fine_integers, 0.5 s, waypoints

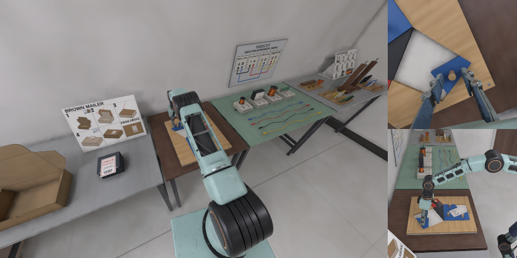R 738 42 40, 13 -2 -99, 12 99 0, 45. Base. Camera -2 114 752, 67 -18 -72, -26 -96 0
73796,4217,3972,1841,30060,-175,4484,0,0,0

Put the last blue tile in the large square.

73796,4217,3572,1825,30005,-106,482,-38,0,0
